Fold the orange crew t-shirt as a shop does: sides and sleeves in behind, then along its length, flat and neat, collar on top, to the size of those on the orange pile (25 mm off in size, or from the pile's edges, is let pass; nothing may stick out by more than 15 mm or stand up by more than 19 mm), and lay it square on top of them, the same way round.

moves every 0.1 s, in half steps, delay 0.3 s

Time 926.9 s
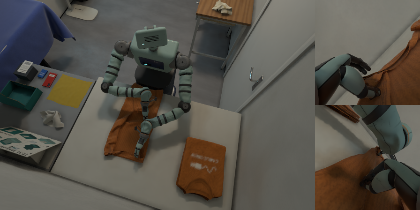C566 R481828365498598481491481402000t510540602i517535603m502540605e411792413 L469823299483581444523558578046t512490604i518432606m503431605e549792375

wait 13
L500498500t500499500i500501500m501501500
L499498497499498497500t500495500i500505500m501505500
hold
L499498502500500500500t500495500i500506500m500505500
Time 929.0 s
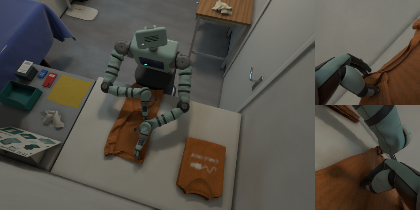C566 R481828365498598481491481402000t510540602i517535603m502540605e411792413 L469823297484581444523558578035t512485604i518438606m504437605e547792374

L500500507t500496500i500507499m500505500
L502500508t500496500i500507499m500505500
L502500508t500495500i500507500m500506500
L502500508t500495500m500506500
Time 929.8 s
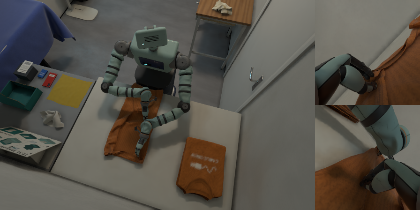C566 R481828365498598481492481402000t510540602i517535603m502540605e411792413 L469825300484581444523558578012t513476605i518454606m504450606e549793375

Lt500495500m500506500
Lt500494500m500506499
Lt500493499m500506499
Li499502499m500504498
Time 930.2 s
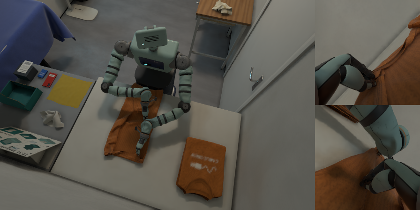C566 R481828365498598481492481402000t510540602i517535603m502540605e411792413 L470825300484581444523558578001t513472605i519459605m504456606e549794375

Lt501483494i498509496m500507496
Lt503474489i497515493m501510494
Lt503472487i497517491m501511493
Li497517492m502511494
Lm501505497
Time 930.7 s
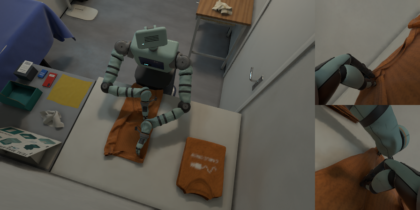C566 R481828365498598481492481402000t510540602i517535603m502540605e411792413 L470825300484581444523558578000t512470605i519459605m503458607e549794375

hold
Lt504477489
L499494502
L497488501
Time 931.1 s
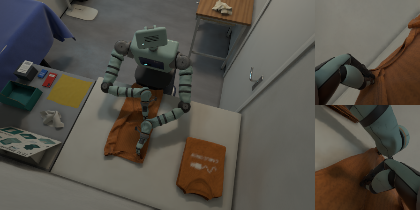C566 R481828365498598481492481402000t510540602i517535603m502540605e411793413 L470825300484581444523558578000t511466604i518460605m504464603e549794375

L496484500503500499500
L496482500
L497480498503500499500
L495478497504500500500
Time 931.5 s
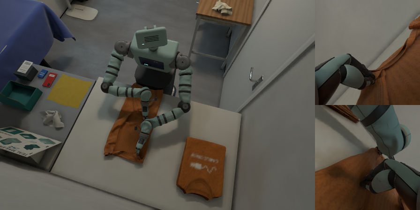C566 R481828365498598481492481402000t510540602i517535603m502540605e411793413 L469824300484582444523558578000t512466604i518460605m505464603e549793375

L493478496505500499500
L492478493506500497500
L493478496505500499500
hold
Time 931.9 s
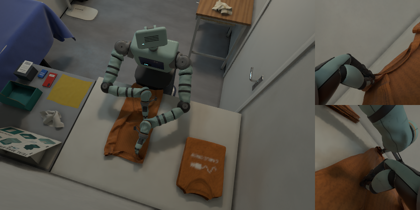C566 R481828365498598481492481402000t510540602i517535603m502540605e411792413 L468821299484583447523556580000t512466604i518460605m505464603e548791374

hold
hold
hold
hold
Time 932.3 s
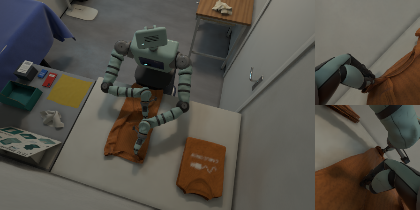C566 R481828365498598481492481402000t510540602i517535603m502540605e411792413 L467818298485585450524552582000t512466604i518460605m505464603e546788373

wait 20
L498492496
L493488492503500499500
L491486492
L491486492503500499500e481482496
L492486493
L492488493503500499500
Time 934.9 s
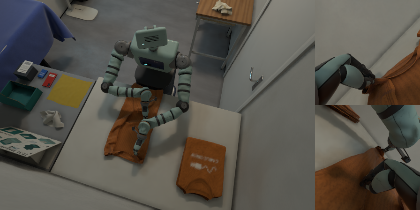C566 R481828365498598481491481402000t510540602i517535603m502540605e411792413 L467817297485586450524552582000t512466604i518460605m505464603e545787373

L491490492
L489494491
L487494490501500498500
L487494490
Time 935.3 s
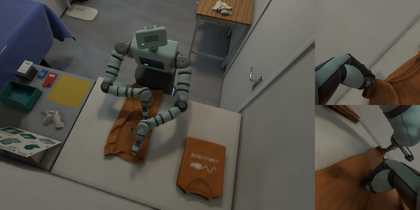C566 R481828365498598481491481402000t510540602i517535603m502540605e411793413 L465815295486587452524550583000t512466604i518460605m505464603e542784372

L487496490503500499500
L489496491
L488496493
L489500491497500501500
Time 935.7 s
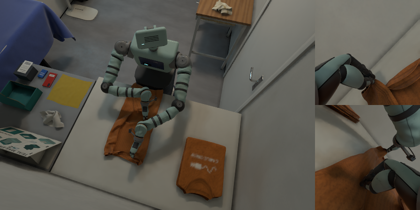C566 R481828365498598481491481402000t510540602i517535603m502540605e411793413 L462814292487587453525549584000t512466604i518460605m505464603e537782373

L488502493
L488500493
L486500492497500501500
L491502492
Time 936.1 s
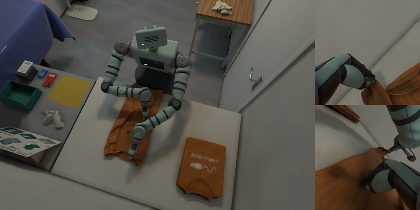C566 R481828365498598481491481402000t510540602i517535603m502540605e411793413 L459814290486588454525548584000t512466604i518460605m505464603e531781373

L495498497
hold
hold
hold
